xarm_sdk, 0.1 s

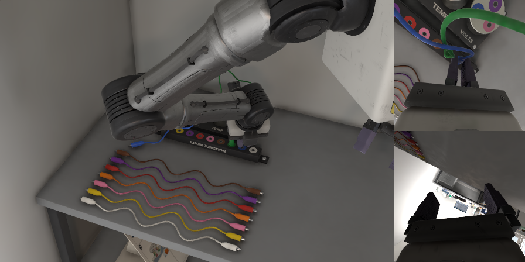R 126 -67 983, -36 61 -71, -31 -79 -52, 94. L 354 161 900, 37 -6 -93, -15 -99 0, 11. Base. Camera -582 568 1827, 71 -22 -66, -29 -96 0
right.set_servo_cartesian([126.0, -67.1, 983.1, -143.4, 28.2, -2.2])
right.set_gripper_position(850)
left.set_servo_cartesian([354.0, 160.6, 899.8, 180.0, -21.9, -8.8])
left.set_gripper_position(95)
base.move(0.0, 0.0, 0.0)

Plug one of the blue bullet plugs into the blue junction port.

left.set_servo_cartesian([354.1, 161.1, 896.8, 179.9, -21.8, -8.8])
left.set_gripper_position(0)
